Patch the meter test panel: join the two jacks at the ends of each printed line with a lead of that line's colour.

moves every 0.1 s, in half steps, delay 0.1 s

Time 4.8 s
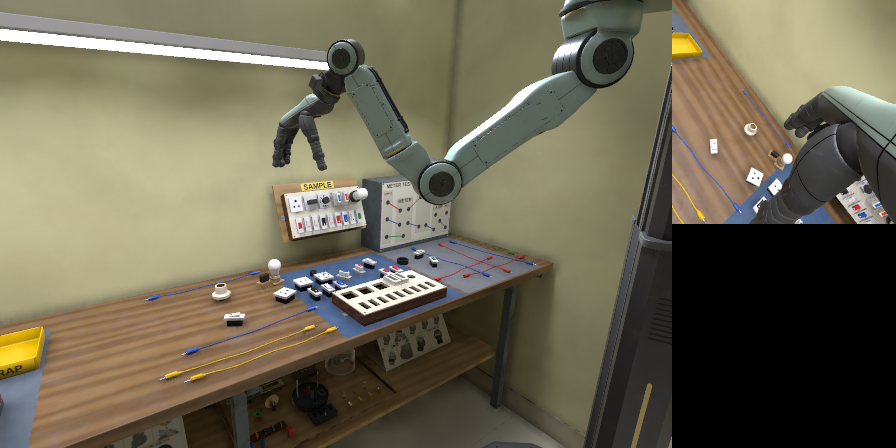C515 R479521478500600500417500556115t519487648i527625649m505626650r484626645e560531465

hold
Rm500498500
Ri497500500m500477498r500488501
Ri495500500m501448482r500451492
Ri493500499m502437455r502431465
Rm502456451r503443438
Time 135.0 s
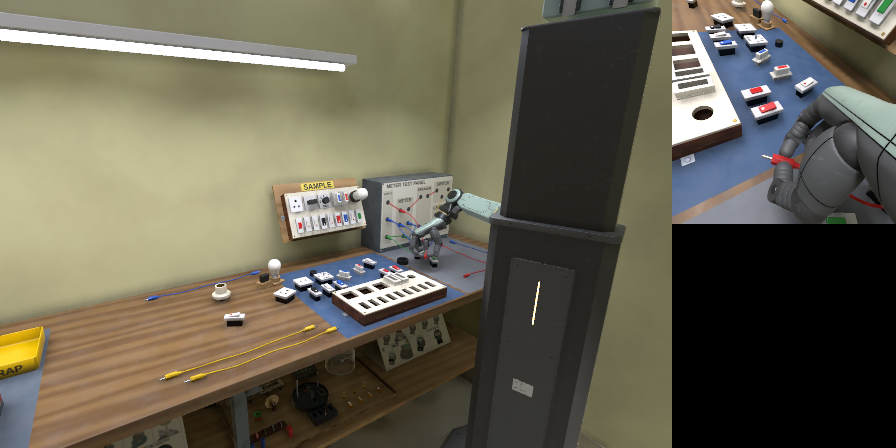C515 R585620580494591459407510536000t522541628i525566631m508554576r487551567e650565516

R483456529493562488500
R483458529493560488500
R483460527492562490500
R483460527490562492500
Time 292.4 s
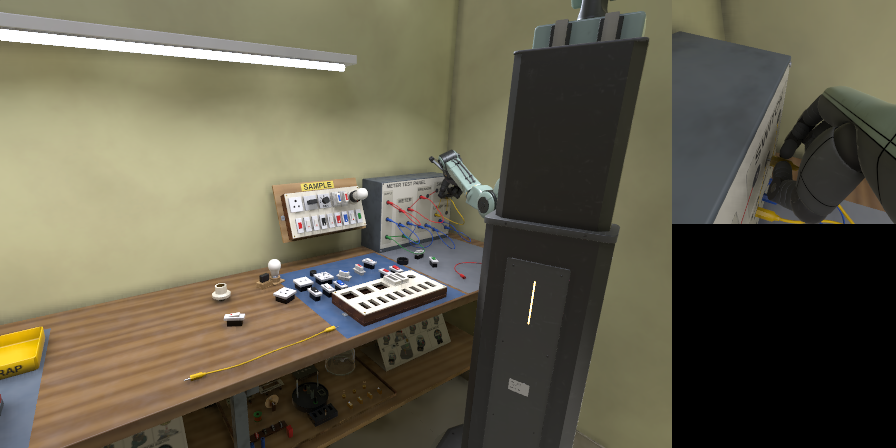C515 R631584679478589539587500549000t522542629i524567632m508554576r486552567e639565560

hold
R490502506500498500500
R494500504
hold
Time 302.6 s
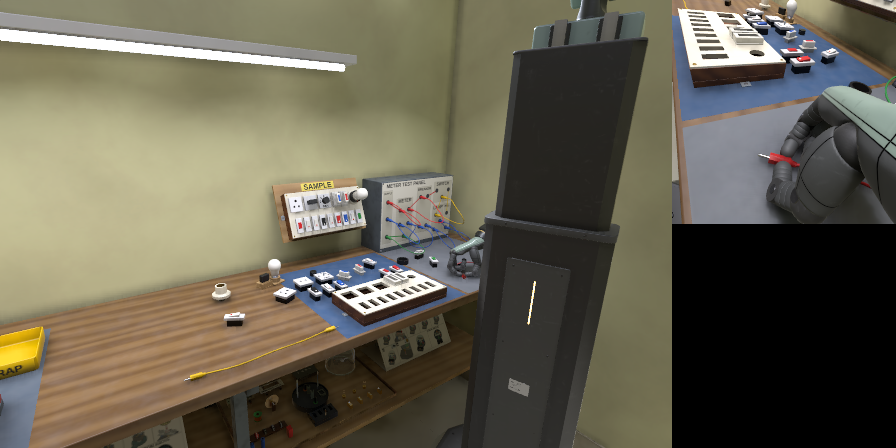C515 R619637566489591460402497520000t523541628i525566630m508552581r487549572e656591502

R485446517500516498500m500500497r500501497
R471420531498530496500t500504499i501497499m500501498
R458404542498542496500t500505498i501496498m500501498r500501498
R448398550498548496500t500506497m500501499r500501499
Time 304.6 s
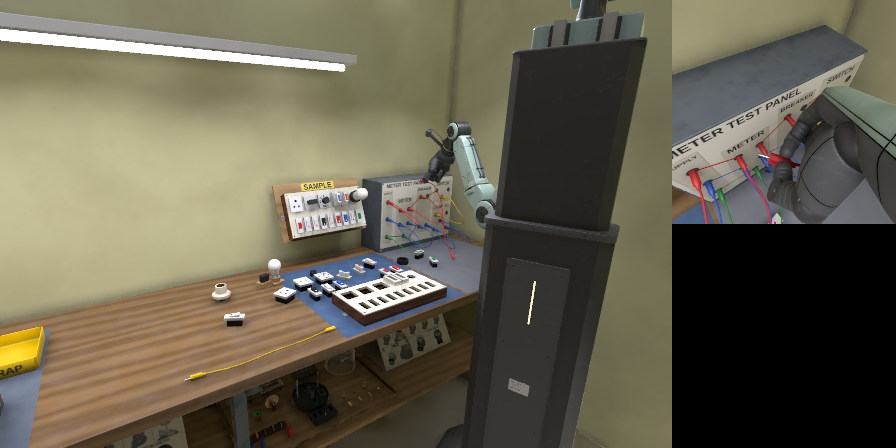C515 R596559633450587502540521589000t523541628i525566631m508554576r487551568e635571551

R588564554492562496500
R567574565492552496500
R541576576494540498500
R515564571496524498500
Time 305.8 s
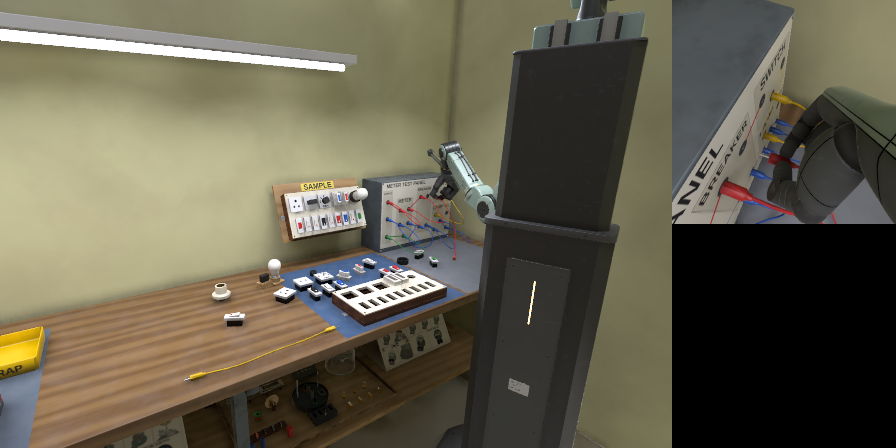C515 R615582659458588521581526553000t523541629i525566632m508554576r487551568e637568556

R500500500
R494500506498504498500
R490498510496508496500
R489500515496506496500
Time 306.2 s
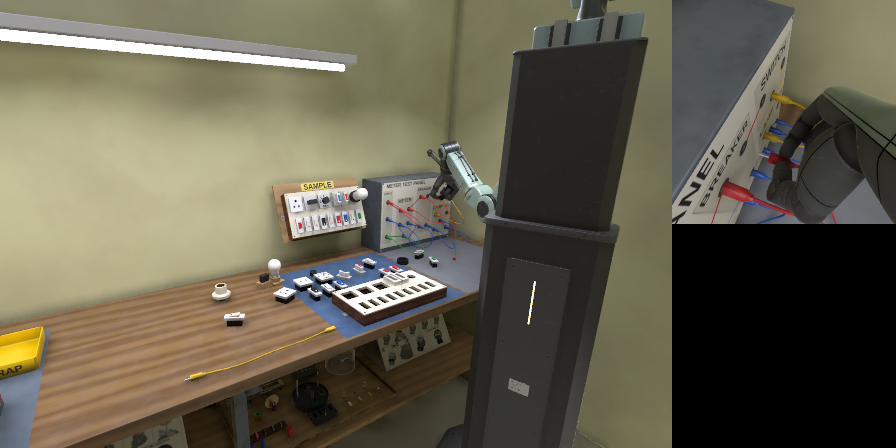C515 R615582659459589521582526551000t523541629i525566632m508554578r487551569e637568557

R489500515
R492500510498502500500
R496498508
R496498506
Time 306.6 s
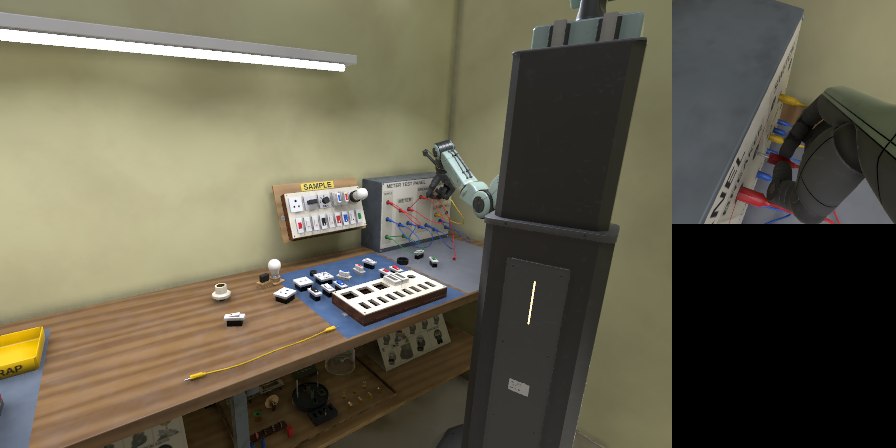C515 R613582662461590520584526548000t523541629i525566632m508554578r486551570e634564560

R494500506
hold
hold
R500498500502500502500t501505498i500495497
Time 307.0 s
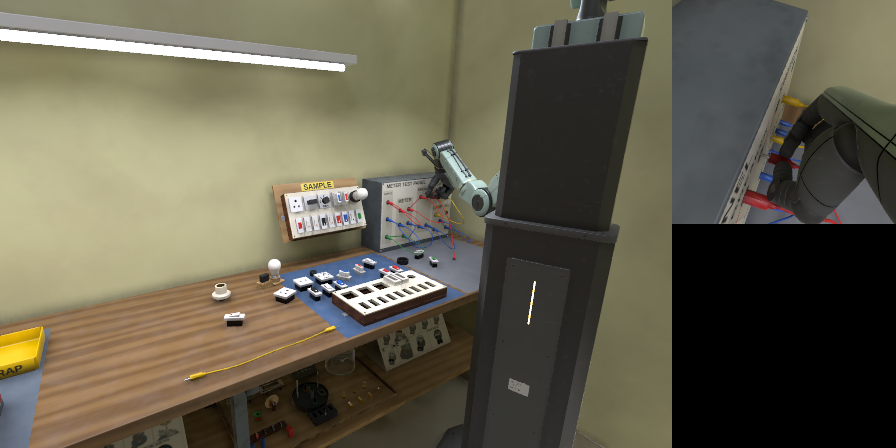C515 R612582663461590520584526548000t523541628i525566632m508554578r486551570e634563561

R500498502508500506500t501509496i501491495m500500501r500499501
R500498502514500507500t502516492i503486491
R500498502510500506500t504523487i505480486m500499500r500500499
R498498504504500504500t504525485i505478484m500500498
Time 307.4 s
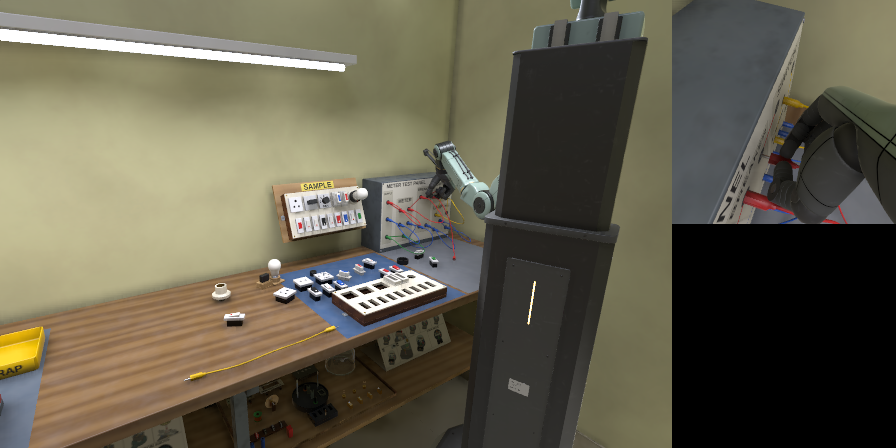C515 R612581663458587525583526549000t523542628i525566631m508554579r487551570e635566558

R496498508502500502500r500501498
R494496510m500501498
R491494512
R489494515r500500499
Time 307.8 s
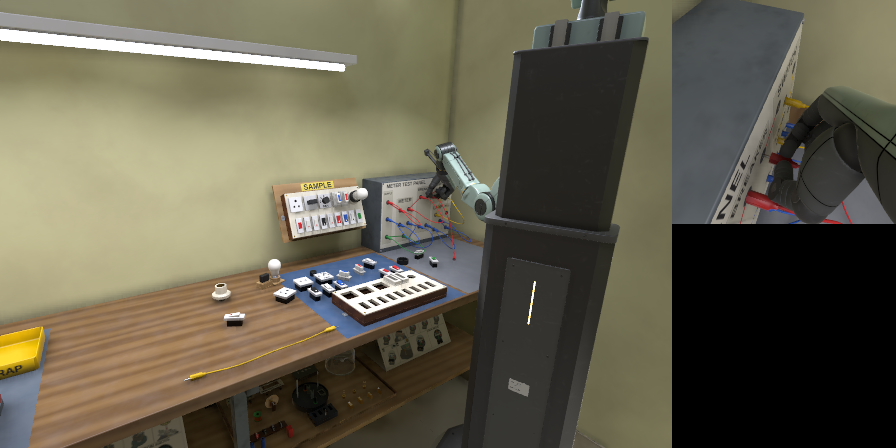C515 R611581664457586527583526550000t522542629i525566631m508554577r486551568e635566558

R489494515
R487496517
R485496517
R485496515
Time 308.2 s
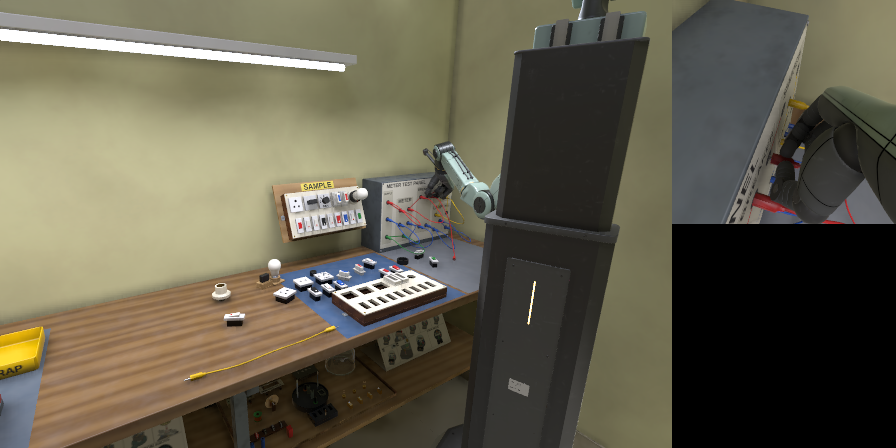C515 R610581665457586527583526550000t520543628i525566632m508554576r487551567e635565559

Rt505523486i505476483
R492494510
hold
hold
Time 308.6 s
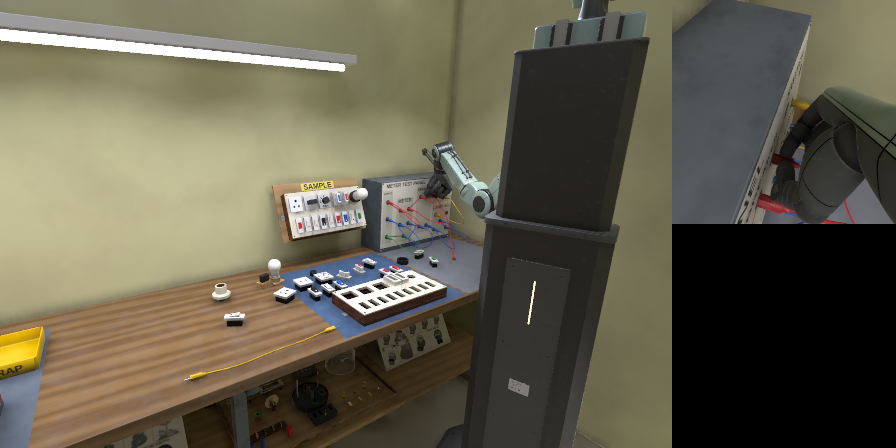C515 R610581666457586526583526549000t520543628i525566632m508554576r487551567e634564560

R496498506t503512494i503487492
R500500500t501500500i500499500
R500500500t500499500i499500500
R500498500i496500499
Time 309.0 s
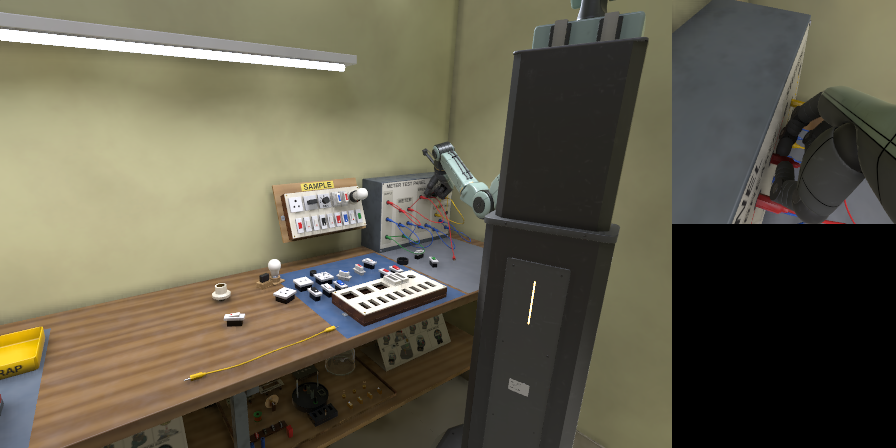C515 R610581666457586527583526550000t520542628i526567633m508554576r487551567e635565559

R502500496t500499500i499501499
R506498492t500501500i500499499
R517486481t500497500i499503499
R529472467500496498500t500493500i498509499m500499504r500498504
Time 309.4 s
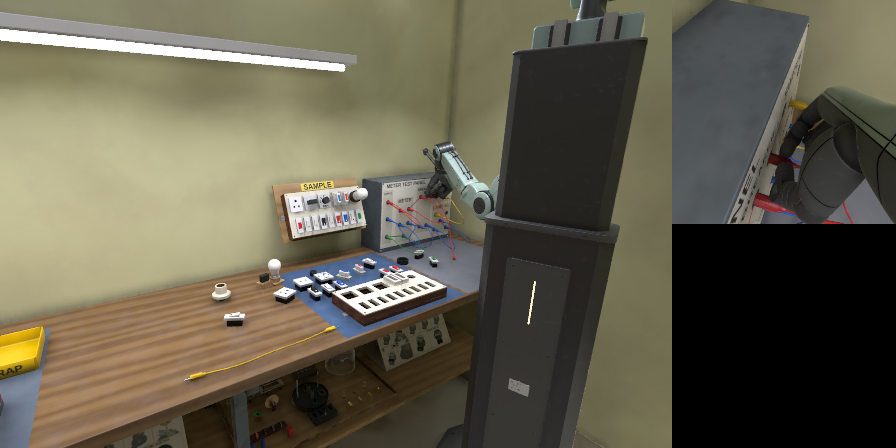C515 R611580664457586527583526550001t520541628i525569632m508554576r487551567e635566558

R540462444502486496500t501493500i498510498m500498508r500497507
R547460426504476494500t501497500i499505499m500498509r500497508
R542478416506460492500m500500507r500499507
R536500412508444490500t501501500i500499500m500500505r500500505
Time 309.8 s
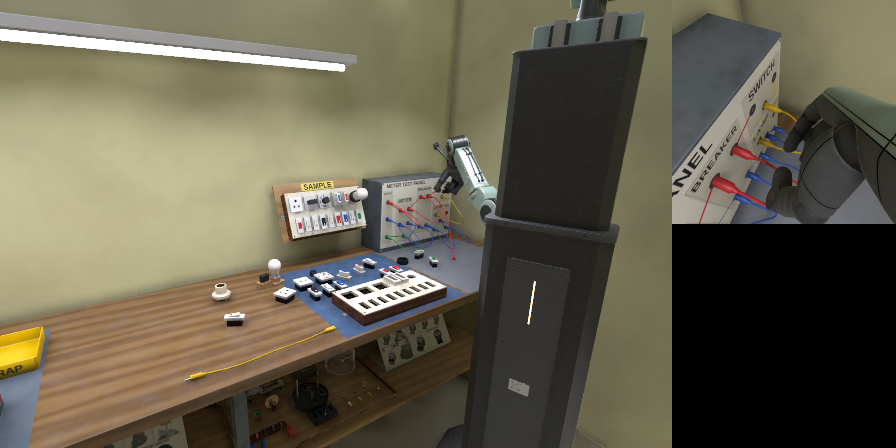C515 R619573652457587523576521561010t521535628i523577630m508552585r487548575e639571553

R540516414506436492500
R552520418506432492500m500500502
R569522419504432494500r500500501
R579522420504432496500
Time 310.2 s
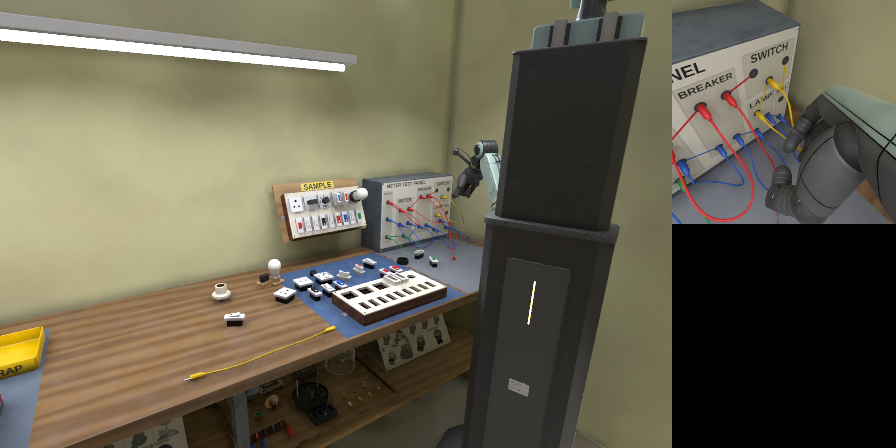C515 R629576632456589507540513591009t522536628i523577630m508552589r487548579e650581539

R579526428504432498500
R571532437502434496500
R556540452502434496500
R541546466504432496500
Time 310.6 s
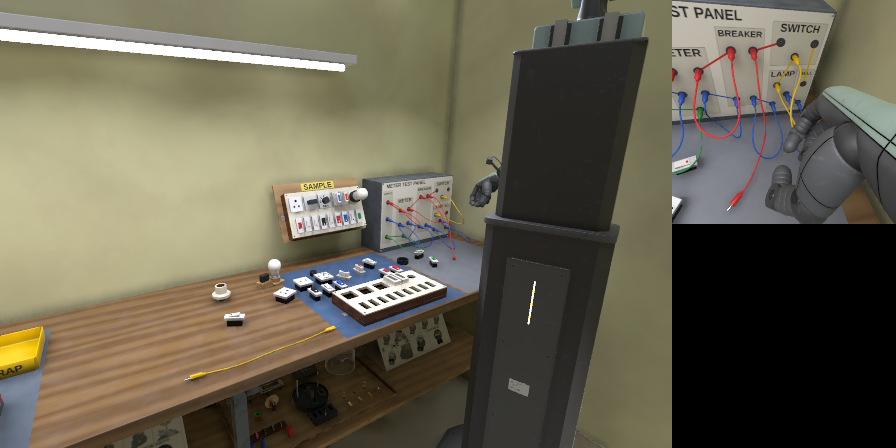C515 R646583615461591486486509599009t522536628i523577630m508552589r487548580e663585529

R517558485506432496500
R492566502508434498500
R467578517510436498500
R447586528512438499500
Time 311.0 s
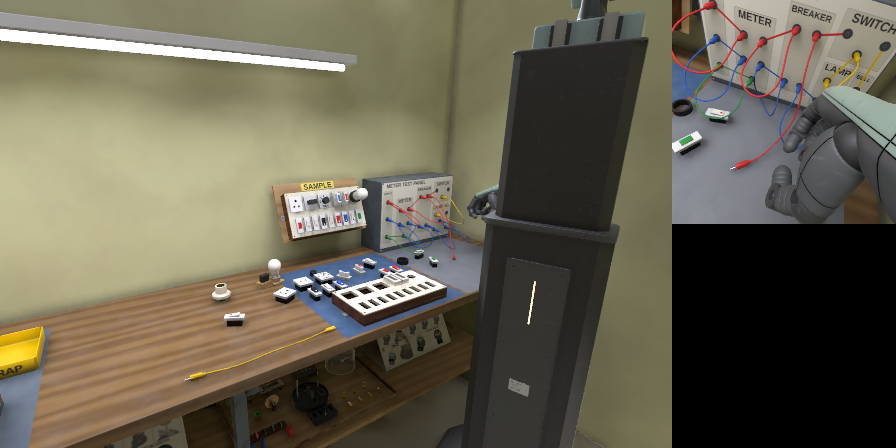C515 R647596613472593475444505583009t522536628i523577630m508552589r487548580e666584531

R435588535512444501500
R432588537512450503500
R441582529510462504500
R455574516508476502500
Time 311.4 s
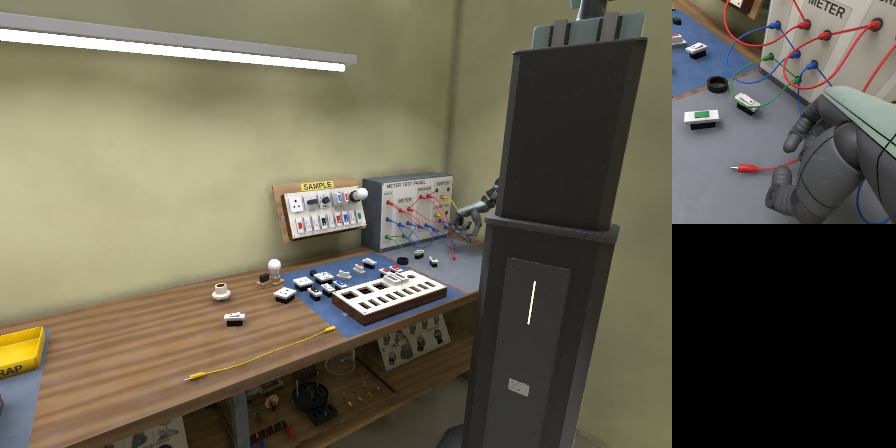C515 R634615621482595473415499553009t522536628i523577630m508552589r487548580e662581540

R472552505506488500500
R488520503504496500500
R498502500
hold
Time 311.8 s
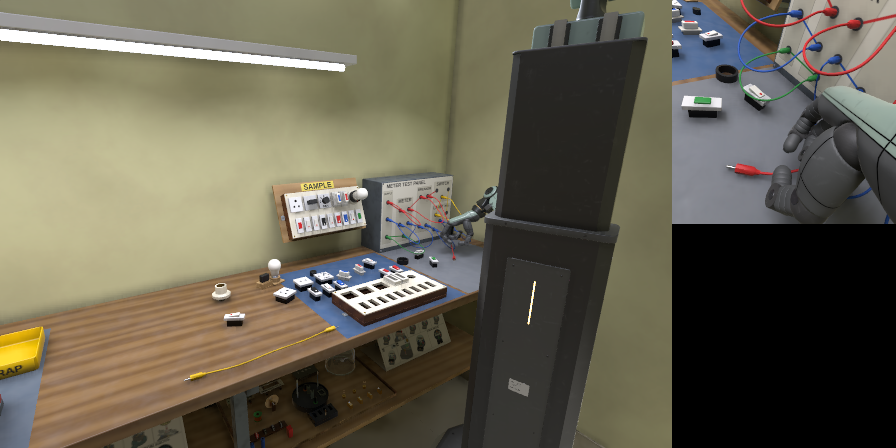C515 R629624622484595474411497545009t522536628i523577630m508552589r487548580e660579543

hold
R496508490494490502500
R489520472486472507500
R485536467484468507500
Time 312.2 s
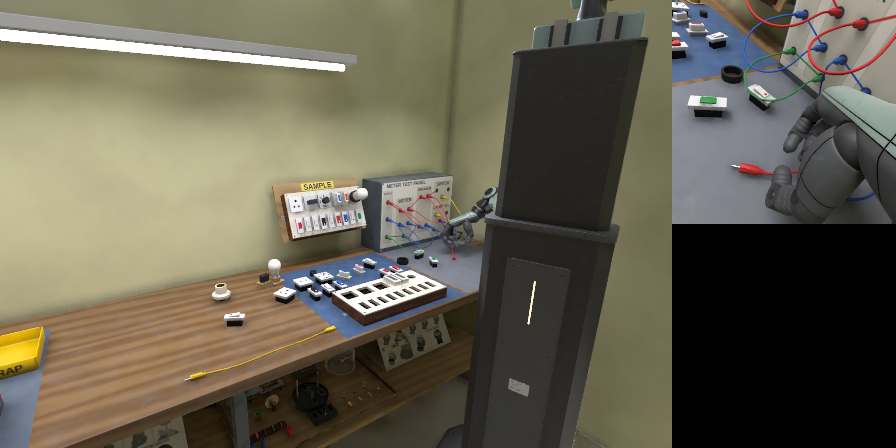C515 R628625620484594470408497540009t522536628i523577630m508552589r487548580e660579543

R487548471488476505500
R493548476492486502500
R497538488498494500500
R500524496500498500500t500503500i500496500
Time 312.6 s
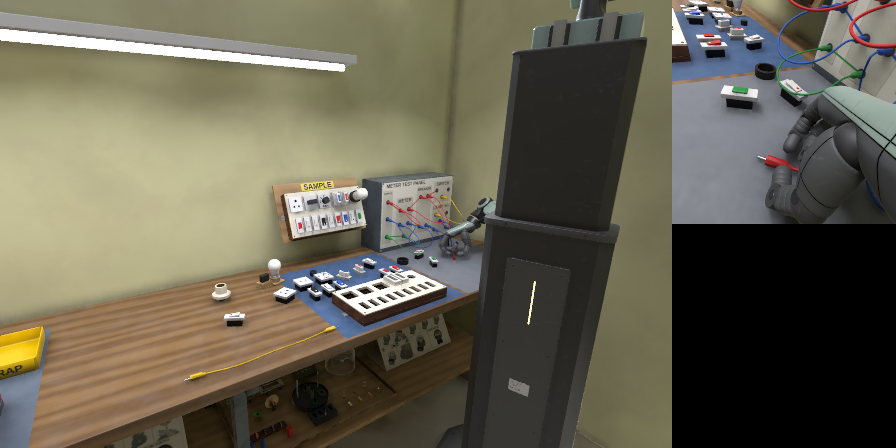C515 R626636614487591461403497525009t522536628i523577630m508552589r487548580e659576548

R500510498t500504500i501495500
Ri501495500
Ri501495500
Ri500495500
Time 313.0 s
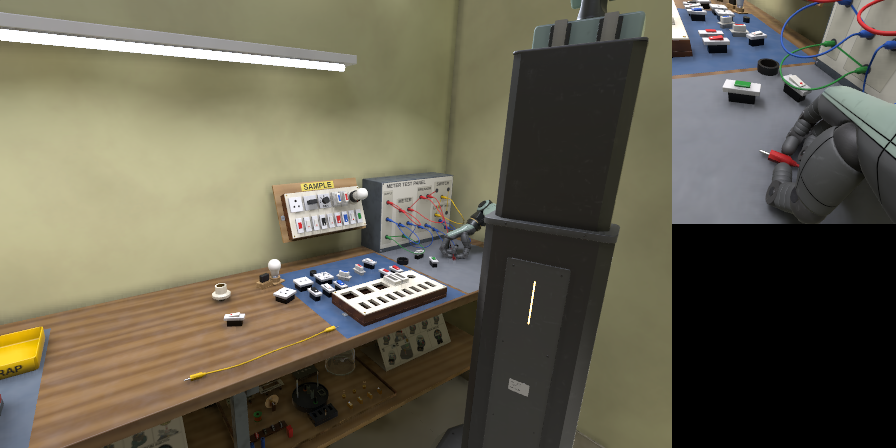C515 R626637614487591461403497525003t523539628i524571631m508552589r487548580e659576549

Rt499502501i500495500
Rt499503501i499500500
Rt499501500i500498499
Rt500504498i501495497m500500497r500501497
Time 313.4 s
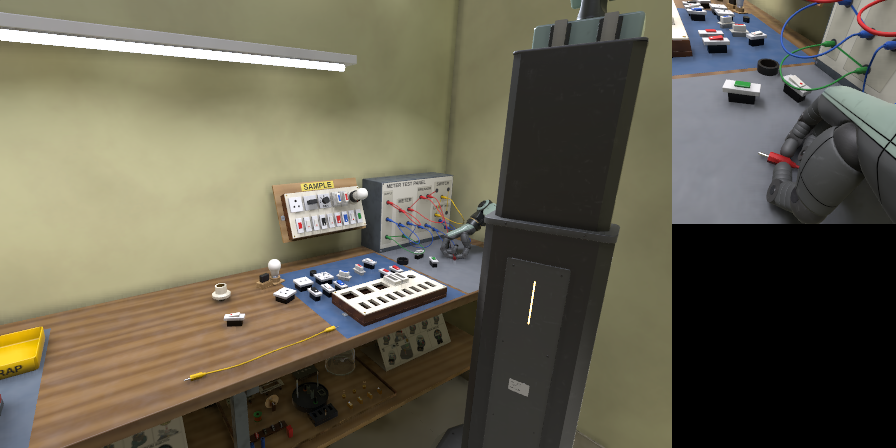C515 R626637614487591461403497525001t523541629i524569631m508552589r487548580e659576549

Rt500507497i501492496m500500496r500500496
Rm500500496
Ri501493497m500500496r500500497
Rm500500496r500500497
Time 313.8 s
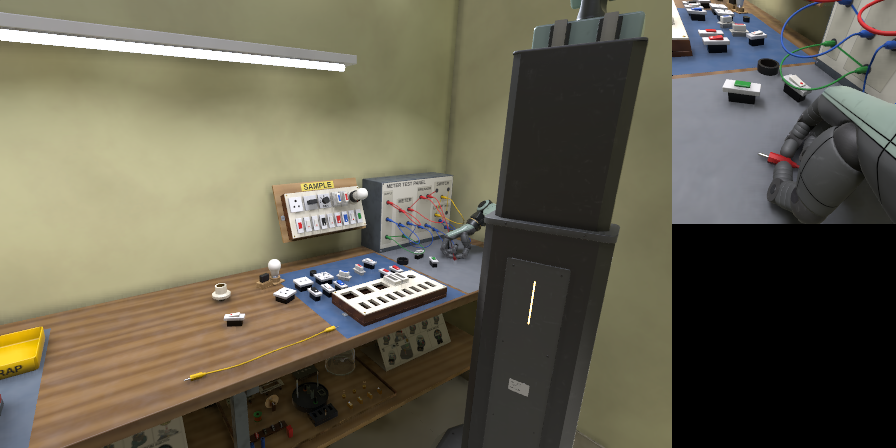C515 R626637614487591461403497525000t523541628i525566630m508552584r487548575e659576549

Rm500500496r500500497
Rt500507497m500500496r500501497
Rm500500496r500501497
R500500500
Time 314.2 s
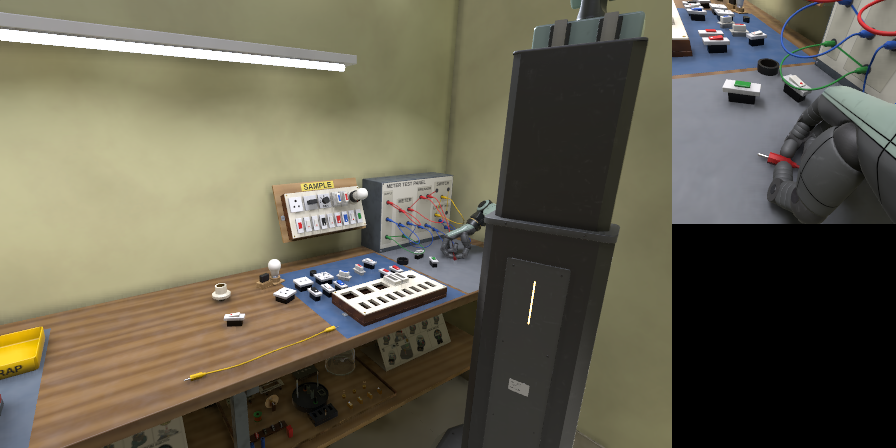C515 R626637614487591461403497525000t523541628i525566630m508552579r487549572e659576549

R504480504500512500500m500501497r500501497
R508452508502524500500
R514434509502538502500t501506498i501494498m500501498r500501498
R519430513502550502500i501494497r500502499
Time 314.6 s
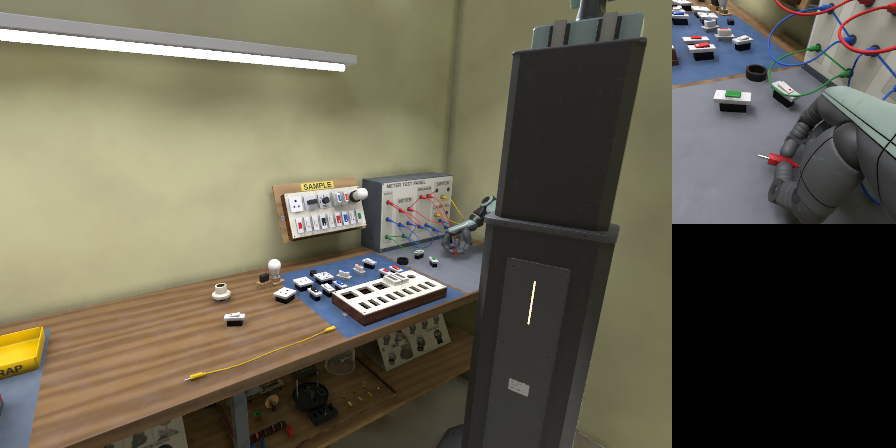C515 R627630615482591464407496536000t522541628i525566630m509553576r487550569e660578545

R519432517502558502500t501507497i501493496r500501499
R519434519502562500500
R519436519500564500500
R519436521502564500500
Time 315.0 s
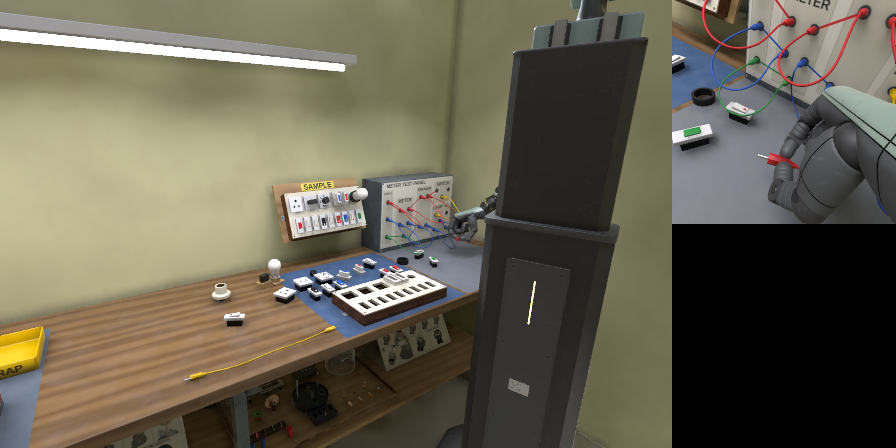C515 R630615619468592476432495573000t522541628i525566631m509554575r487552567e661584532

R519438523502564500500
R519438525502564500500
R517440529500564498500
R518440535500564498500
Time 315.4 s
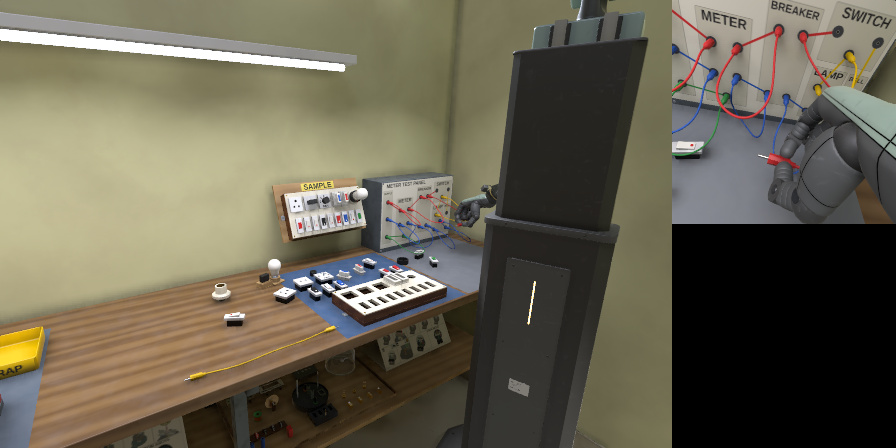C515 R635601626461592495475494597000t522541628i525566631m509554575r487552567e660587523

R516442539498564498500
R514442545498564498500
R508444552498564498500
R503448558496564500500
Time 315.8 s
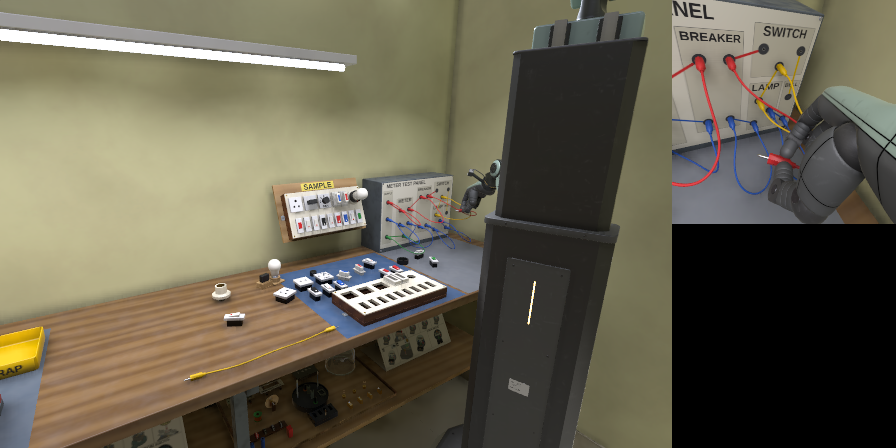C515 R638588635464592512523496597000t522541628i525566631m509554575r487552567e657587525

R495452562496564502500
R485456567498564502500
R473464573500562502500
R461474580500556502500
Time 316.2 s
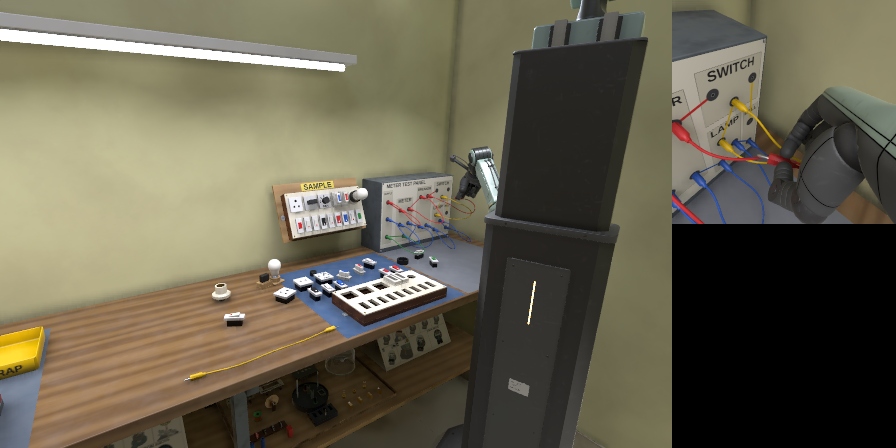C515 R637578650471592527566499575000t522541628i525566631m509554575r487552567e649581539

R455486578500544500500
R461498566500524498500
R472504543500510500500
R487504519
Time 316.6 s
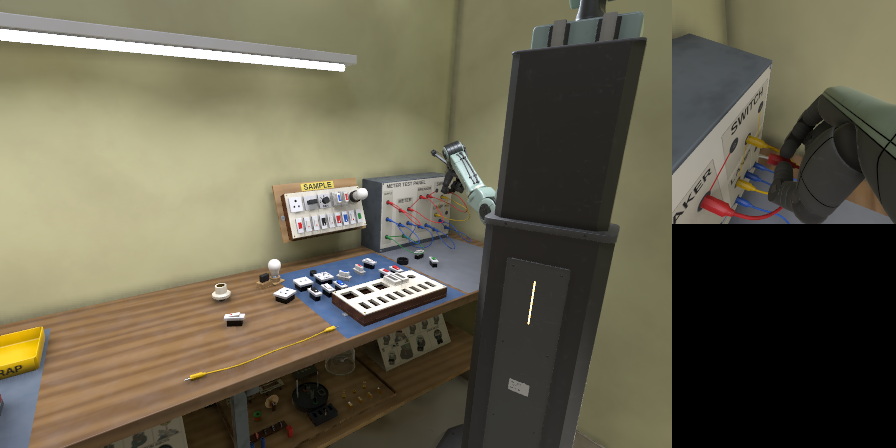C515 R629576666478592534584500555000t522541628i525566631m509554575r487552567e639570554

Ri501494497
R500500498t501504498i501496498
Rt501503499i501497499m500500501r500500501
R496502502500502498500i501497498m500500502
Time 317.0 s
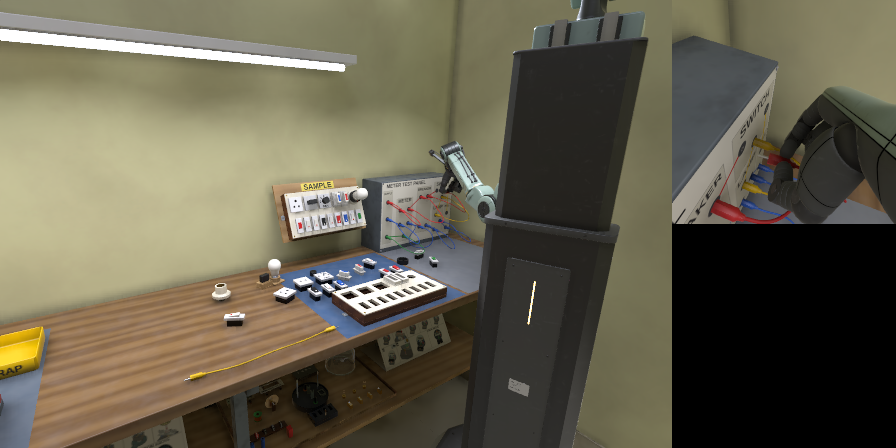C515 R628576667478591534584500554000t522541628i525566631m509554575r487552568e638569556

R492500506500508498500m500500503r500499502
R488498511500512500500
R489498513500510500500
R491498512
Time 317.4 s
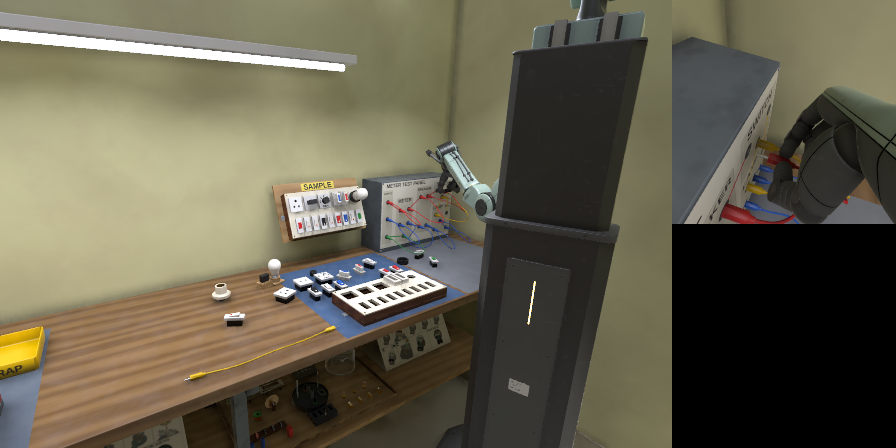C515 R626576669481592535587500549000t522541629i525566631m508554578r487551569e636567558

R494500510
R496500506
R496500506
R494498506
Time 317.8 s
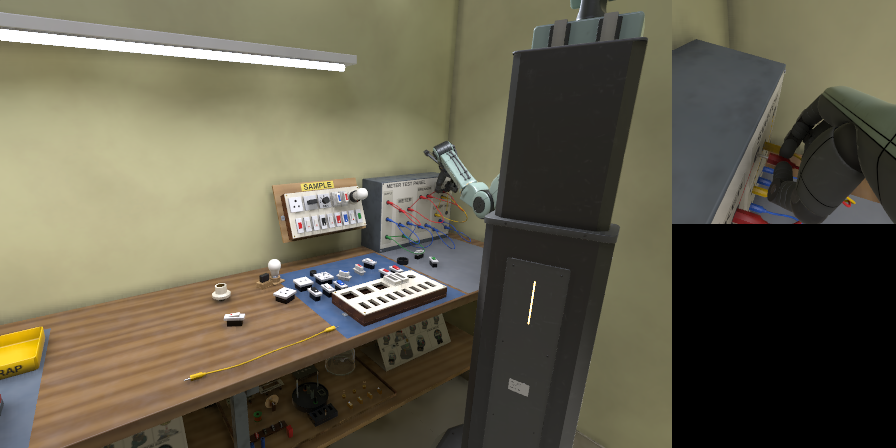C515 R625576671481592535588500548000t522541629i525566631m508554578r487551569e635565559

hold
Rt500504498
Rt500505498i500496498
Rt500503499i500497499
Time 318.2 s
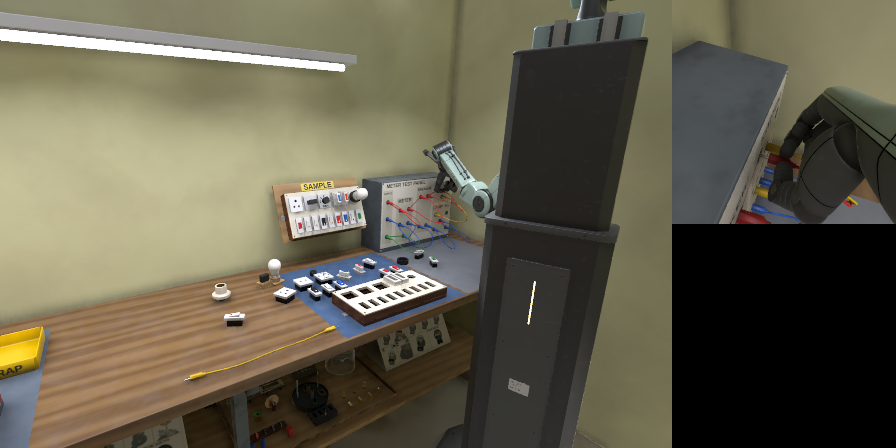C515 R625576671481592535588499548000t522541628i525566631m508554578r487551569e634564560

R500500500502500502500t501506498i501494498
R500500500506496504500t502510496i502491495
R500500502508494506500t502512494i502489493m500500499r500500499
R498500504t502512494i502488493r500501499
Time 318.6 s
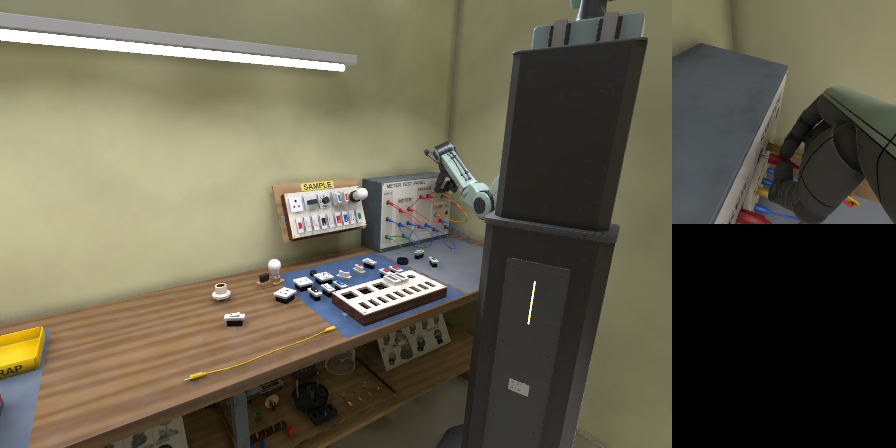C515 R625576671479590538587500550000t522542629i525566631m509554578r487551569e635566559

R496498504t502515493i503485492m500500498
R494496506502500500500t503517492i504483490r500501499
R490496510t503519490i504481488
R489496513t504521488i505479485
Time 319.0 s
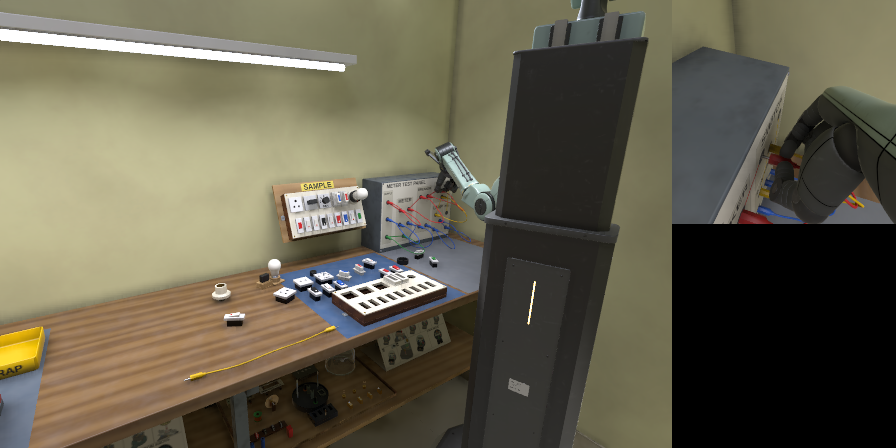C515 R624576672478589539586500550000t521542629i525566632m509554576r487552568e636566558

R487496513t505523486i506477483
R485496513t506524485i506476482
R483498515
R483498515
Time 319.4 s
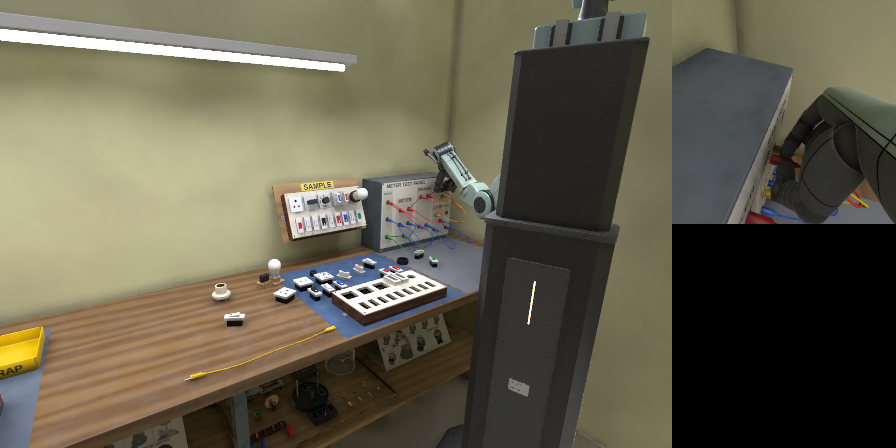C515 R623576673478589539587500550000t520543628i524566632m509554576r487552568e635565559

R485498515
R487496513
R490494508
hold
hold
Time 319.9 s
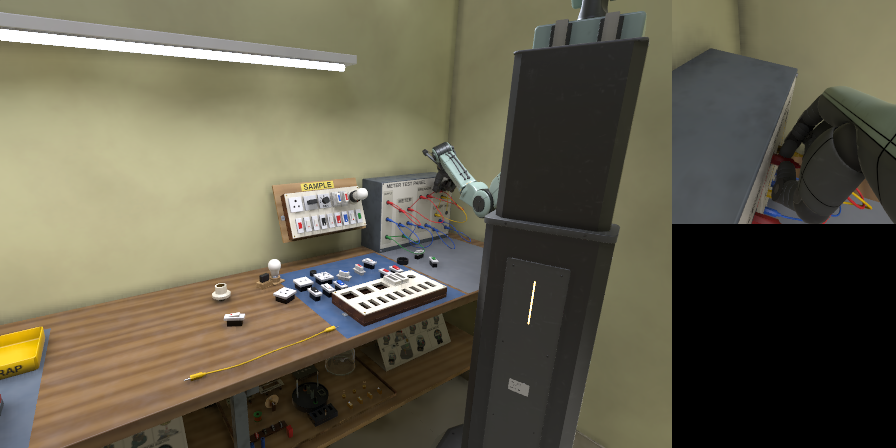C515 R622576674478589539587500550000t519543628i524566632m509554576r487552568e634564560

R494498504t503514493i503485491
R498500500t500501499i500498499
R500500500t500499500i500501500
R500500498
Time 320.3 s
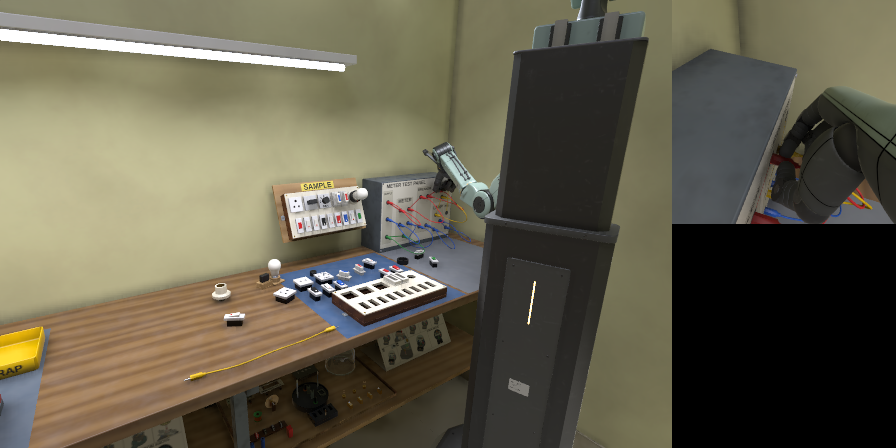C515 R623576674477589540587500550000t519543628i525567632m509554576r487552568e635565559

R500502496t500499500i500501500
R504500494i500499500
R515484477t500496500i500502500
R522468457498498500500t501493500i499508498m500499504r500498504
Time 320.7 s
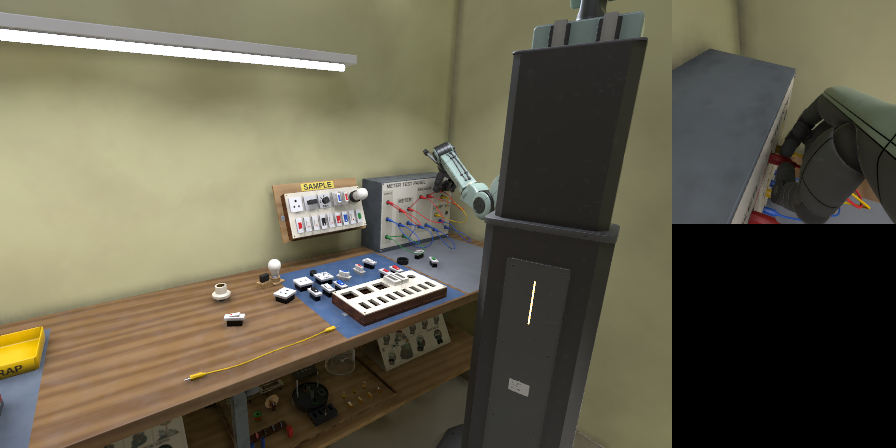C515 R623575673477589539586500550001t519542628i524569633m509554576r487552568e635565559

R523466431498490500500t502494500i499509498m500500507r500497507
R518470411496480500500i499505499m500500507r500497508
R505490396492470500500t502500501m499500507r500499506
R489510386490460500500t501501501m499499506r500500504
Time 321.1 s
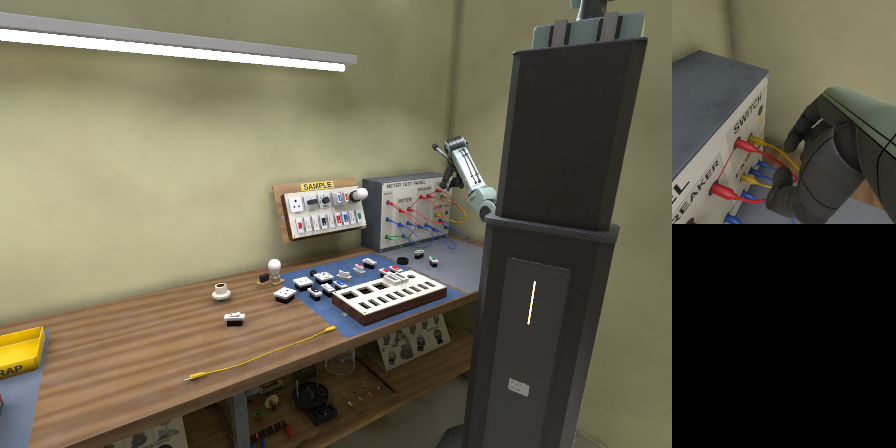C515 R627568657473590535581501559011t521535628i523577631m508553584r487548576e638571552

R477526385490454498500m500499505r500500503
R471532385490452498500m500500502
R467536385488450499500m500500501
R465540385488450497500
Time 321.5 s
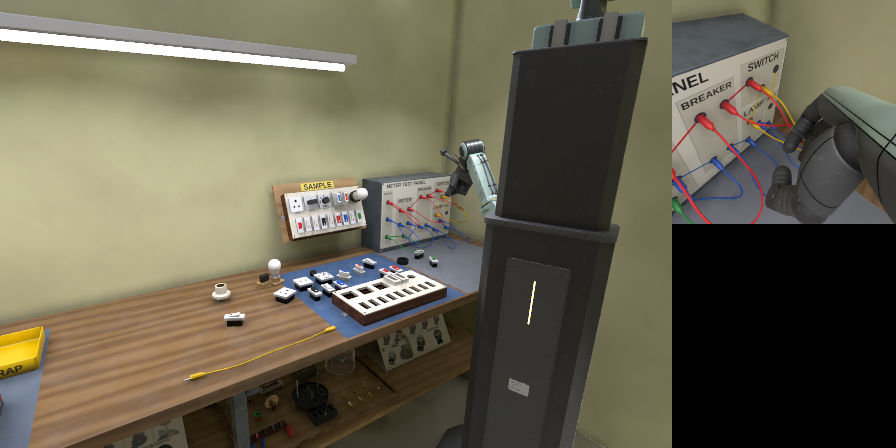C515 R621574631465592519556505582009t522536629i523577631m508552589r487548579e644582536

R465540389490450496500
R463540388490450496500
R463540388490450494500
R463540388490448494500
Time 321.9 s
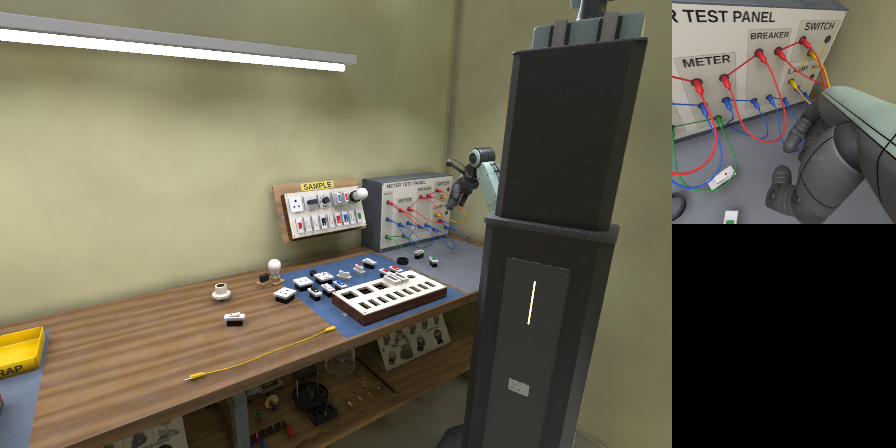C515 R613583606465594499523509597009t522536629i523577631m508552589r487548579e648588519

R461540388490448494500
R461540388492448494500
R461540386492450492500
R461540386494450492500
